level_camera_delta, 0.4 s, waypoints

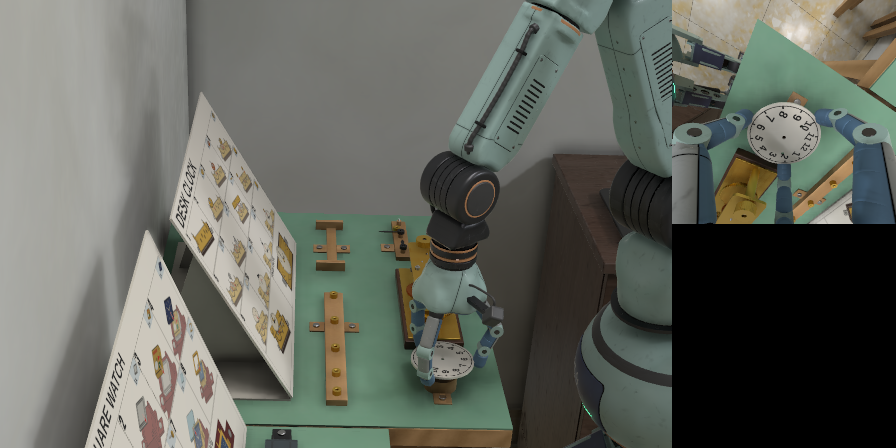R 175 841 1236, 0 100 0, -100 0 -2, 78, tips 0 -47 146, 41 23 146, -41 24 147. Base. Camera 1687, 2 46 89, 100 -4 0

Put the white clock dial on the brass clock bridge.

R500442514500500500486t500508499i489494498m511494498 B500500500
